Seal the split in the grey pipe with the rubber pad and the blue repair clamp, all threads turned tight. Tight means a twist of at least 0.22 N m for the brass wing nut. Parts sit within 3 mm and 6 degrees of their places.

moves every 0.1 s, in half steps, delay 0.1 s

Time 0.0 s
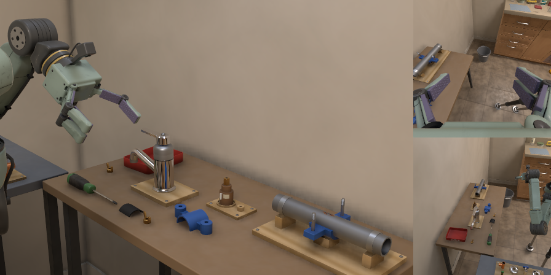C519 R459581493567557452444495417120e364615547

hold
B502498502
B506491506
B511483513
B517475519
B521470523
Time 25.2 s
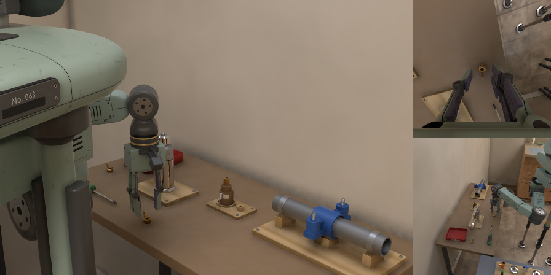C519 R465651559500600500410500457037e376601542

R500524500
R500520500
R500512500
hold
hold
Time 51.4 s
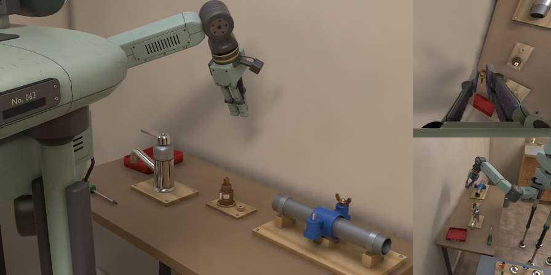C519 R524599588527590535460543419015e423575556

R571504413490492490500
R568510409488492489500
R562514407485490493500
R556516406482490498500
R551520403479490503500
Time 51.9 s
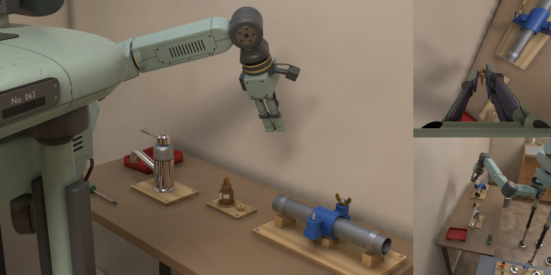C519 R542602563530592526471535411015e437573556

R547526400475490509500
R543532401475490513500
R538538404478490516500
R532546403480488518500
R525554409483488521500
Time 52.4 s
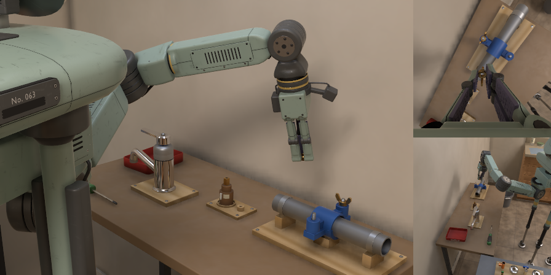C519 R553612536516598509478513403015e458573553

R518564422485488521500
R514566440487490520500
R506558462491492514500
R502546482496496507500
R499528494
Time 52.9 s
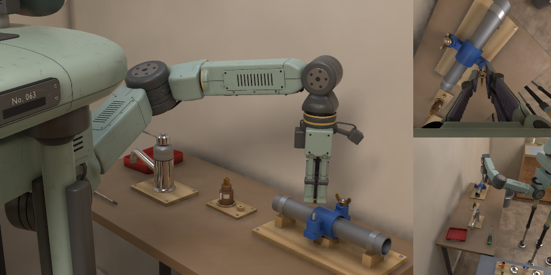C519 R555628522500600500485500401015e470579550

R500510498
hold
hold
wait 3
R500506500498500502500
R500510500
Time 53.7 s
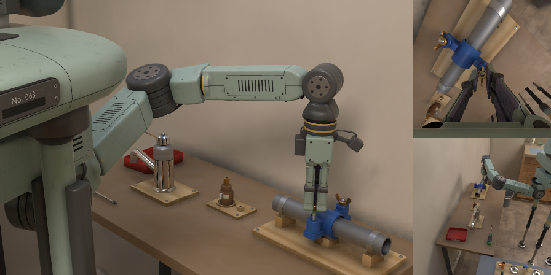C519 R555629522500600500485500401015e470580550

R500512500500510500500
R500510500500520500500
R500508500500524500500
R500506500500524500500
R500506500500524500500
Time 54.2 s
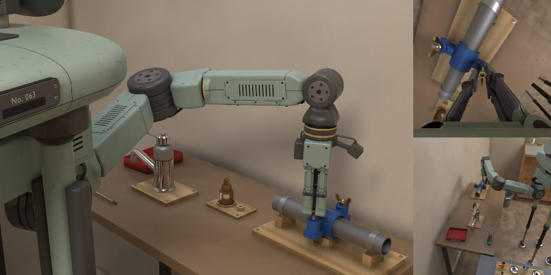C519 R556632522500600500469499405015e471582551

R500508500500522500500
R500510500500514500500
R500508500e502512502
R500506500
hold
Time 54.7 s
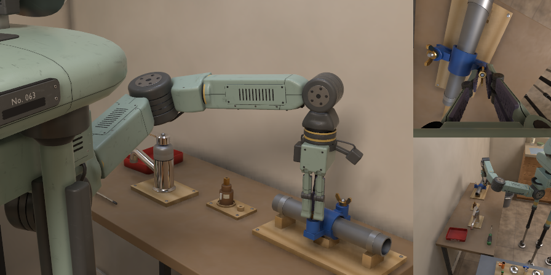C519 R556634522500600500459499409015e471584551

hold
R500504500500546500500
R500504500500592500500
R500504500500608500500
R500504500500610500500
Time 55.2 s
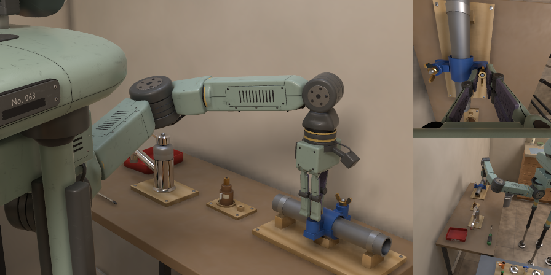C519 R556634522500600500418500443015e472587552

R500504500500612500500
R500504500500612500500
R500504502500610500500e498492500
R500504502500602500524
R500504502500566500500
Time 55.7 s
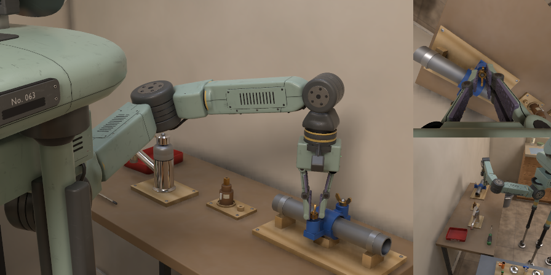C519 R556634522500600500408500540018e472588552

R500502500500524500500
hold
hold
hold
R498500500500498500500
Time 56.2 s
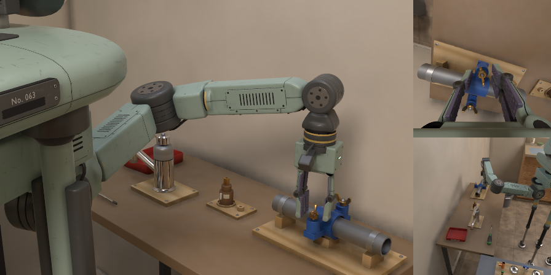C519 R556634522500600500413500549039e472589552

R484498488500492500500
R470494477500486500500
R463496481500484500500
R460498495500484500500
R461500510500484500500
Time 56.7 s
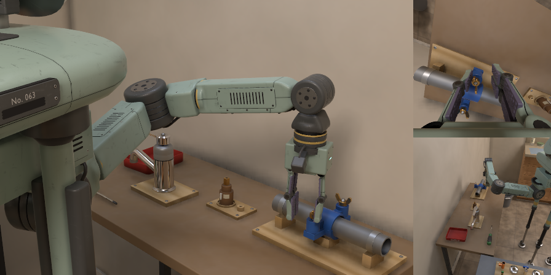C519 R548634519500600501408500539040e467588554

R463500520500482502500
R479500528500482502500
R498500534500484502500
R508500539500484500500
R515500534500484500500
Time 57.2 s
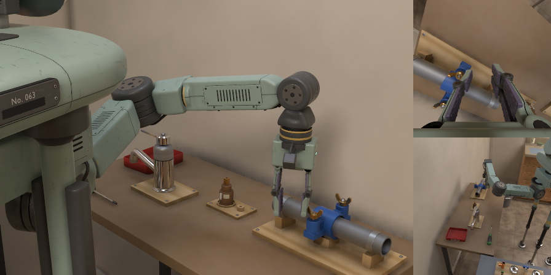C519 R544634526500600500403500524039e461587556

R526500522500484500500
R538500506500484500500
R541500493500482500500
R539500482500482500500
R525500469502484498500
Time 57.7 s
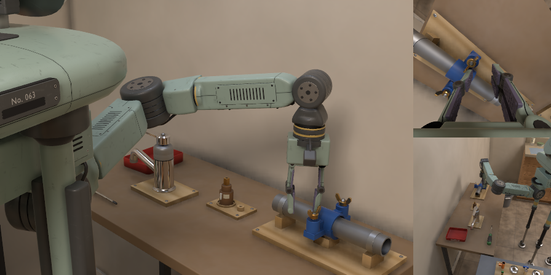C519 R553634527499600500400499508039e468587553

R509500459502484498500
R500500455500484500500
R494500456498484500500
R481500465498484500500
R468500476500484500500
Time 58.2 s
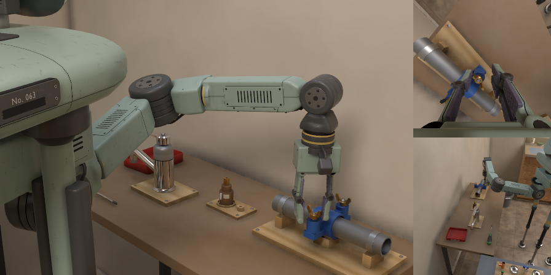C519 R553634516499600500400500493040e471585552

R459500489500484500500
R461500501500484500500
R470498516500484500500
R481498529498484502500
R490500537498484502500
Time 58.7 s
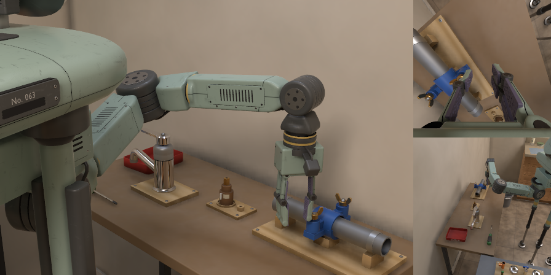C519 R544633518500600500402500478040e463584555

R496500538500482500500
R513500534502482500500
R530500523500484500500
R540500513500484500500
R542500503500484500500
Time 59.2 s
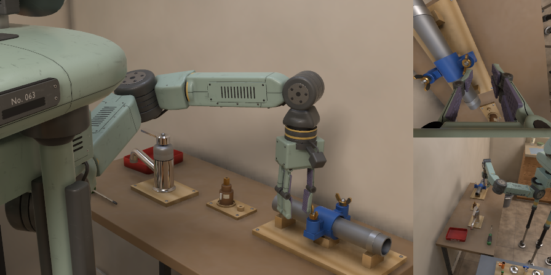C519 R548633525499600500407499463039e464583554

R536500486502484500500
R527500471502484498500
R515500477500490498500
hold
hold
